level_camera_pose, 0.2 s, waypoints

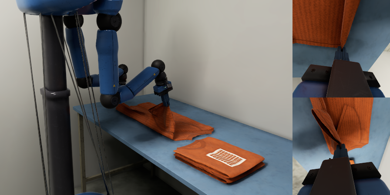R 119 464 1593, 24 96 17, 79 -29 54, 3. L -180 568 2000, -10 99 -7, -82 -12 -56, 3. Base. Camera 1435, 0 26 97, 100 -1 0
R530616648524596517579471554003 L455642750490599493418488444003 B500500500

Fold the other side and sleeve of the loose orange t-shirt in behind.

R535616651520597514580475555002 L456642751488599493418486444002
